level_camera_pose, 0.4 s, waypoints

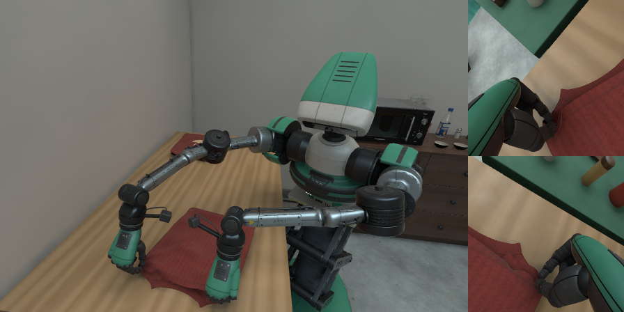R -243 601 520, 11 94 32, -31 34 -89, 0, tips 16 37 123, 17 52 124, 7 45 63, -10 43 56, -22 42 51. L -8 602 446, 12 94 32, 32 -34 88, 0, tips 15 -38 123, 17 -53 124, 7 -45 62, -10 -43 56, -22 -42 51. Base. Camera 1434, 2 42 91, 100 -4 0
R439650380511594532469534411000t500500500i500500500m500500500r500500500l500500500 L498650361512594532532466588000t500500500i500500500m500500500r500500500l500500500 B500500500

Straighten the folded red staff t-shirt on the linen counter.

R439649379511594532469534411007t500493501i499511502m500499511r500498506l501497508 L498650361512594532532466588007t500508502i498490502m500501511r500502507l501503509
